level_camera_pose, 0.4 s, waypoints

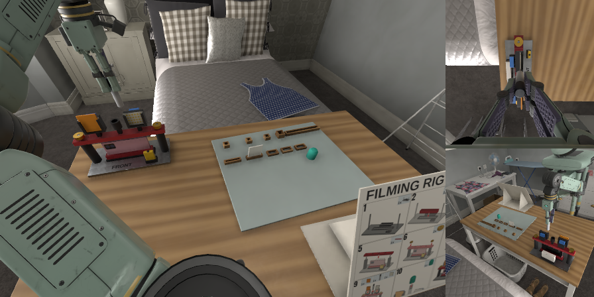R -306 237 480, 1 100 -1, 22 -1 -98, 16. Base. Head -12 46. Camera 532, 0 72 70, 100 0 0
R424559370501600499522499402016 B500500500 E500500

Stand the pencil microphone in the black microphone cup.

R414569368501600499522499402008 E498499
